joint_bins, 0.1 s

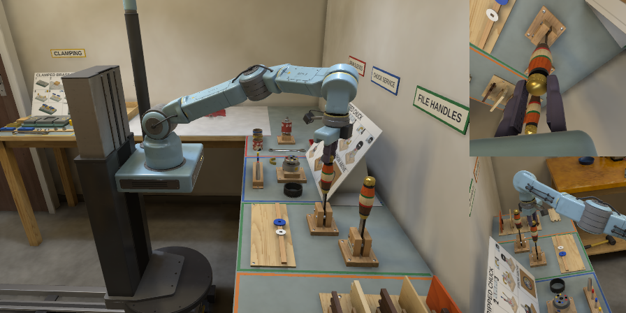R joints 6 66 -76 52 -80 -116 -160, 631 -331 233, -1 -1 -100, 62 79 -2, 24. Torso joints 515. Base. Camera 419 -1148 592, -6 91 -41, 100 6 -2

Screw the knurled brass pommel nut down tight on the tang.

128 128 128 128 128 128 130 57 128 128 128 128
